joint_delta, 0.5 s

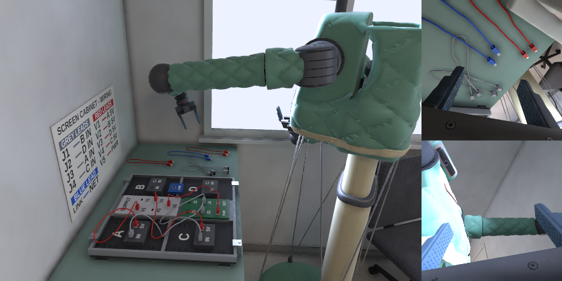R joints -45 29 -11 131 -8 76 58, 244 -190 1178, 20 47 86, 98 -15 -14, 110. L joints 82 16 -106 80 108 -82 12, 743 -64 1044, -42 -1 -91, -68 -66 32, 72. Torso joints 932. Base. Camera -108 1272 1664, 44 -80 -41, -87 -48 1

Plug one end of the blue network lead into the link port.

L492467464465578486869500 B500500500
